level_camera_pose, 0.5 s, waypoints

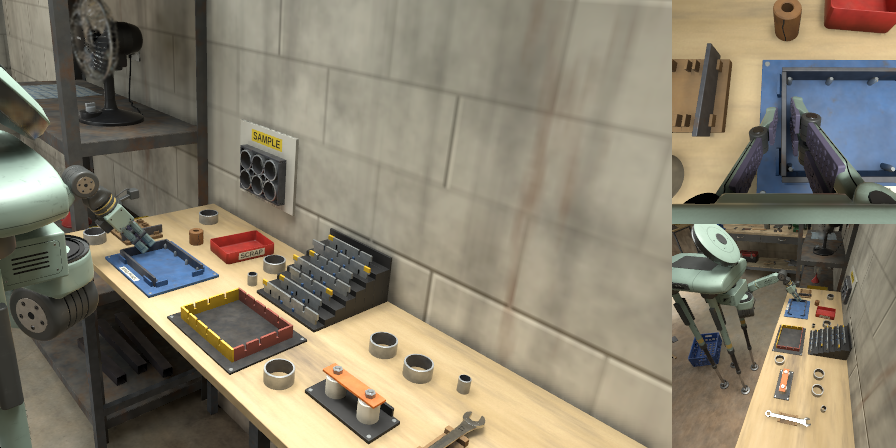R -474 660 1417, 45 80 41, 67 0 -74, 15. Camera 697, 3 37 93, 100 -7 0
R382665604545580541567500426015

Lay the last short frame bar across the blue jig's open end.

R381654606544581540567500426018
